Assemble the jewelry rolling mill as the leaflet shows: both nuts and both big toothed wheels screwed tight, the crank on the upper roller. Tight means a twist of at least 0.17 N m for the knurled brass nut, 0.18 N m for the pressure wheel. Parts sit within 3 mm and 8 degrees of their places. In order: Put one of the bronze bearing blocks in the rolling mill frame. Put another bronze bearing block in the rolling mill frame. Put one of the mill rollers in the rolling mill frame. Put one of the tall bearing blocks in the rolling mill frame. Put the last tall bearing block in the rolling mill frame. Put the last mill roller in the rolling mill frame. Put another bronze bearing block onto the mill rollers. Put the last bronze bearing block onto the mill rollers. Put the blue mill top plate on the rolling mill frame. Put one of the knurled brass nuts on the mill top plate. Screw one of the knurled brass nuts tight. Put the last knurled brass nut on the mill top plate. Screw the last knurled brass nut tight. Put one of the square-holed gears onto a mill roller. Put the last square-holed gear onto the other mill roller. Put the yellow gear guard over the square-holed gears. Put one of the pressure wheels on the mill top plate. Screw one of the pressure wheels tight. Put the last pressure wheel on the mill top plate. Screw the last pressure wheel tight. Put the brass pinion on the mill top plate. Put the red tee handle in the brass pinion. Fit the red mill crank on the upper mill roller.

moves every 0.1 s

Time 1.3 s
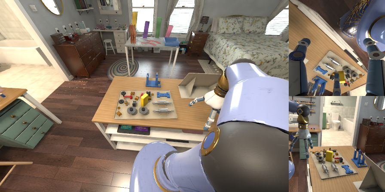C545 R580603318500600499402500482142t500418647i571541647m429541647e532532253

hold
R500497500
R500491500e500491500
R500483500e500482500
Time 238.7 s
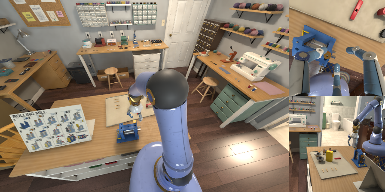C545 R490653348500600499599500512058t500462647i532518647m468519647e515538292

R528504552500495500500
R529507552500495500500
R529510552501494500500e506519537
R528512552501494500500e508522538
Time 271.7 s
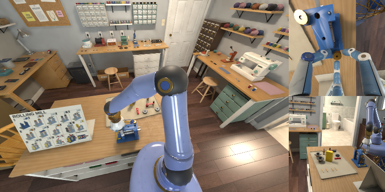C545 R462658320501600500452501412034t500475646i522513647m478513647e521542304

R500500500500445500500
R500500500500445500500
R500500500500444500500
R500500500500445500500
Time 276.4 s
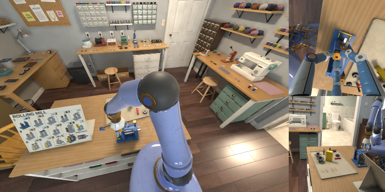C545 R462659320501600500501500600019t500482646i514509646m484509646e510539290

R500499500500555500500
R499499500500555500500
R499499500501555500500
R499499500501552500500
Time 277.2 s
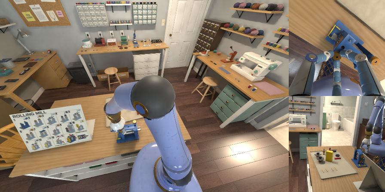C545 R462659320501600500595499532019t500483646i515509646m484509646e507538285

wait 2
Rt500504498i494497497m506496497
Rt500499500i499500500m501500500
Ri501500500m499500500
Rt500498500i501501500m499501500
Rt500498500i502501500m498501500
Rt500497500i502501500
Rt500495501i505503500m496502500
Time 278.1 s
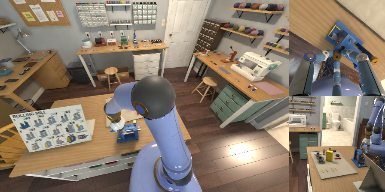C545 R462659320501600500595499533025t500480646i517511647m482511647e507538285

R500500500i505502500
Rt500497500
Rt500498500
hold
hold
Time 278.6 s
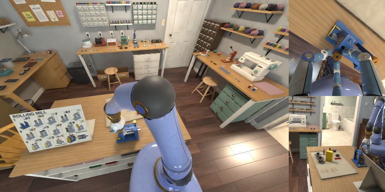C545 R462659320501600500595499533034t500475646i522513647m478513647e507538285

R500500500500488500500
R500499500500466500500
R500499500500450500500
R500500500500445500500
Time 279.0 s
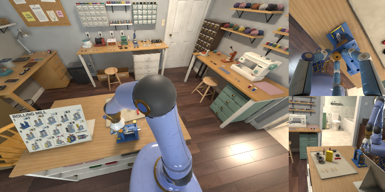C545 R462658320501600500572499569034t500475647i522513647m478513647e508538287

R500500500500444500500
R500500500500445500500
R501500500499445500500
R501500500499445500500
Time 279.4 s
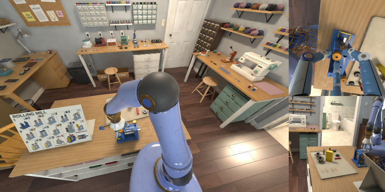C545 R462659320501600501507499600034t500475647i522513647m478513647e510539290

R500500501500444500500e508502511
R500500500500445500500
R500500500500445500500
R500500500500445500500
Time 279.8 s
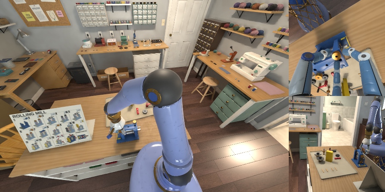C545 R462659320501600501423500564034t500475647i522513647m478513647e514539294

R500500500500445500500
R500500500500445500500
R500500500500444499500
R500499500500445499500
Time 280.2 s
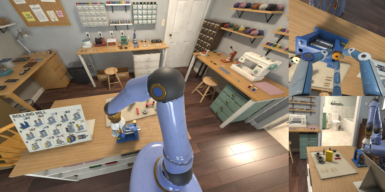C545 R462659320501600501401501486034t500475647i522513647m478513647e516540298

R500499500500445500500
R500500500500444500500
R500500500500444500500
R500500500500445500500
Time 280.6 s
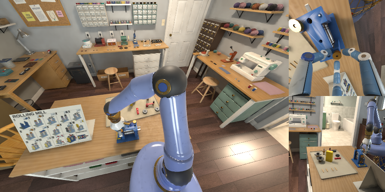C545 R462659320501600501444501417034t500475647i522513647m478513647e520542303

R501500500500445500500
R501500500500445500500
R500500500500445500500e512512521
R500500500500445500500
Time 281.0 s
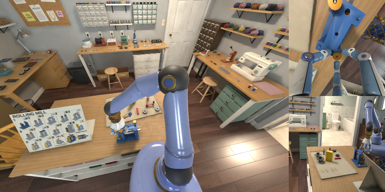C545 R462659321501600501523500403034t500475647i522513647m478513647e525546311

R500500500500444500500
R500500500500445500500
R500500500500445500500
R500500500500445500500
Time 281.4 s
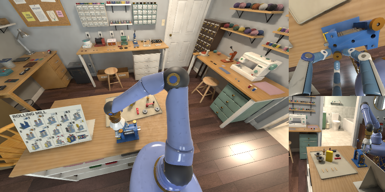C545 R462659321501600501588500452034t500475647i522513647m478513647e530552320

R500500500500458500500
R500500500500479500500
hold
R500500499500500500500
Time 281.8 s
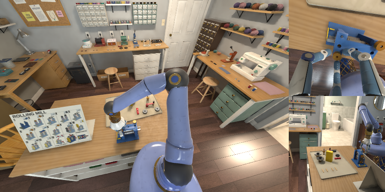C545 R462659321501600501599499489034t500475647i522513647m478513647e532556324

hold
R500500500
Rt500503500i497498500m503498500
Rt500505500i495497500m505497500
hold
Rt500505500i495497500m505497500
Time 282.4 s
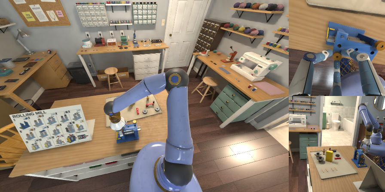C545 R462659321501600501599499489026t500479647i518510647m482511647e532556324

Rt500505500i495497500m505497500
Rt500505500i495497500m505497500
Rt500505500i500500499m501500499
Rt500503498i494497497m506497497
Rt500506496i489494494m511494494
